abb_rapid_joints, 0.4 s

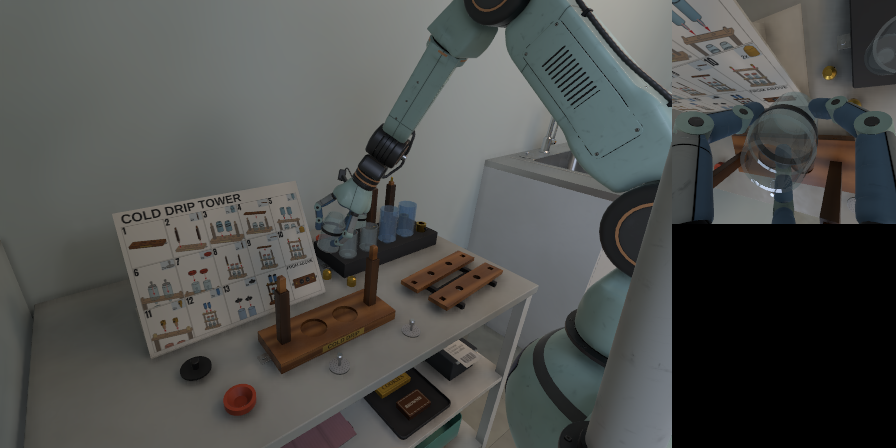R joints -1 34 107 61 23 78, 562 94 172, 34 34 -87, -57 -66 -48, 51, tips 0 -29 145, 30 17 146, -32 17 146. Torso joints 308. Base. Camera -100 548 568, 74 -52 -42, -57 -82 3
MoveAbsJ [-0.9,34.4,107.1,60.6,22.8,77.5], vmax, fine, tool0;
g_MoveTo 50.6;
Set_thumb [0.0,-29.3,145.0];
Set_index [30.2,16.9,146.1];
Set_middle [-31.5,17.3,146.1];
Set_torso [308.3];
Set_base [0.0,0.0,0.0];

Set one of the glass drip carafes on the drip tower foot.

MoveAbsJ [-9.0,34.0,115.5,72.4,19.2,62.6], vmax, fine, tool0;
g_MoveTo 36.0;
Set_thumb [0.0,-24.5,143.3];
Set_index [11.2,12.8,140.0];
Set_middle [-11.5,13.3,140.1];
